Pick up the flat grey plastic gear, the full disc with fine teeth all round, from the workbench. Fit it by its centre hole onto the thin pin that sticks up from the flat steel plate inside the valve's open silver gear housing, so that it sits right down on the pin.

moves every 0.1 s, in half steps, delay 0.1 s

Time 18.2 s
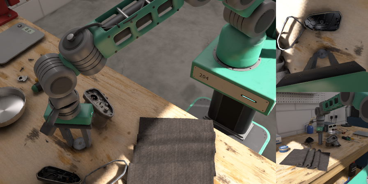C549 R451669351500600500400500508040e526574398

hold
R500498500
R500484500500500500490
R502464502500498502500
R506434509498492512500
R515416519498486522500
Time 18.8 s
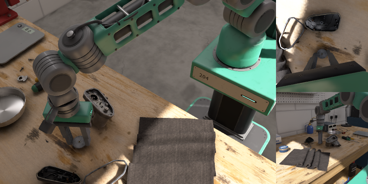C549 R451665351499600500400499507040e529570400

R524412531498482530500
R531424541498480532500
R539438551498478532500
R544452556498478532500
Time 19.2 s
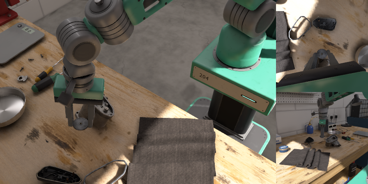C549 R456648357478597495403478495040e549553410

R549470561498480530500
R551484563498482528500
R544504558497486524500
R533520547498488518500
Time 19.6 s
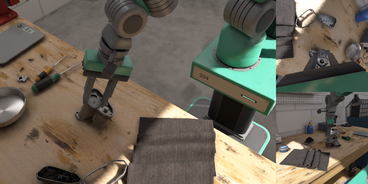C549 R466643370458590489411457482040e568545424

R517528530500492512500
R506526513
R500516502
R500508500
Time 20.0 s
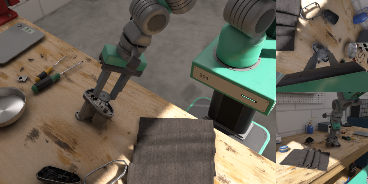C549 R469648375452587486416451478040e572545427

hold
hold
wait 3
R496502499
R494504499
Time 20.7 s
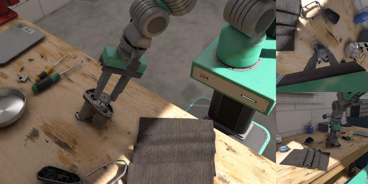C549 R469648375453587486416451478040e571545426

R492506498
R492508498
R494508499
R494508499
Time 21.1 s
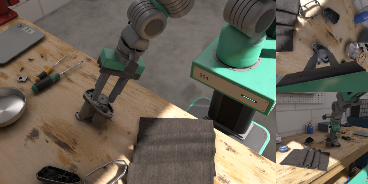C549 R467650375453587487416451478040e570546425

R494508499
R492510498
R494508499
R494506499
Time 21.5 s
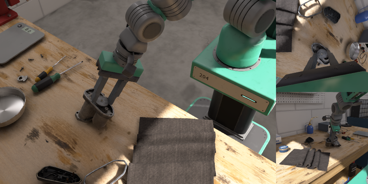C549 R466651374453587486416451478040e568546425

R496506499
hold
hold
hold
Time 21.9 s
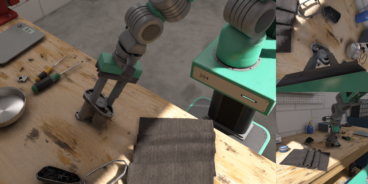C549 R466652374453587486416451478040e568546424

R498500500500500500510
R498500500500500500508
hold
R500500500
R504494501500500500511
R510484502
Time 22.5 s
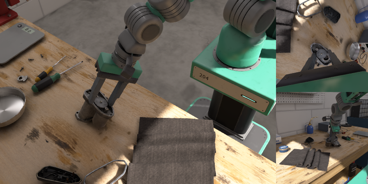C549 R466652374453587486416451478048e568546424

R517468505
R525450507
R531436508
R535430511
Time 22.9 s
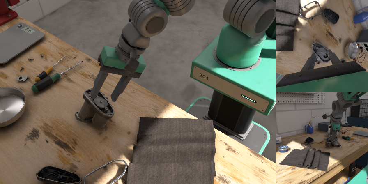C549 R470644375452587486416450479060e575545429

R531436508
R523452507
R512472502
R504488501
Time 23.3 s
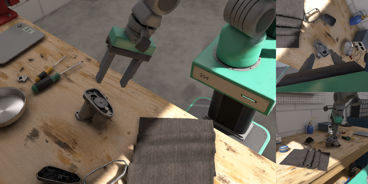C549 R475633377452587486416450479061e582544434

hold
hold
hold
Re500494500
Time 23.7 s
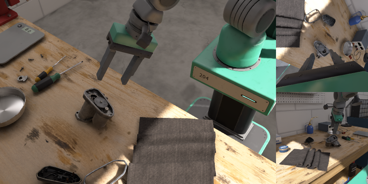C549 R475632377453587486416451478061e582544434

hold
hold
hold
hold
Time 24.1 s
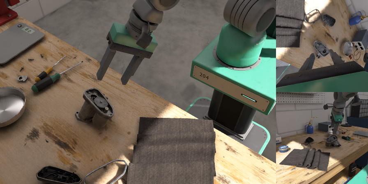C549 R475632377453587486416451478061e582543433

hold
hold
hold
hold
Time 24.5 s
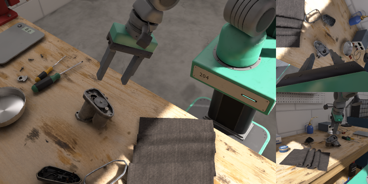C549 R475632377453587486416451478061e582543433

hold
hold
hold
hold
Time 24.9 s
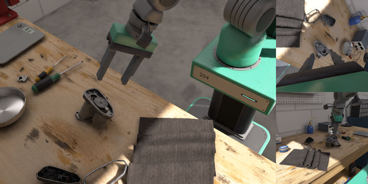C549 R475632377453587486416451478061e582543433

done
